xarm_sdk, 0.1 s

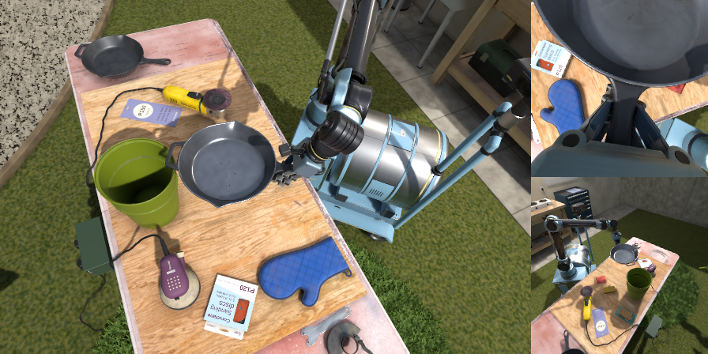R 318 643 289, 42 14 -90, 26 -97 -3, 5. Camera 264 1097 1082, 10 -48 -87, -93 -35 8
arm.set_servo_cartesian([318.2, 643.2, 289.3, -178.1, -26.2, 14.1])
arm.set_gripper_position(38)

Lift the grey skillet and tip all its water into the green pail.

arm.set_servo_cartesian([347.4, 670.7, 317.7, -177.7, -30.7, 13.9])
arm.set_gripper_position(3)
